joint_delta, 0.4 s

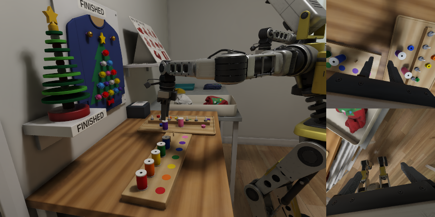R joints 115 48 -86 126 -63 97 -99, 306 -151 245, 0 0 -100, 0 -100 0, 110. L joints 94 93 -95 95 -95 84 -138, 363 544 104, 9 8 -99, 63 -78 -1, 40. Torso joints 381. Base. Camera -279 989 356, 80 -54 -27, -58 -82 -5

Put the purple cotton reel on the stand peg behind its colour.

L461386490447503452546500 B500500500
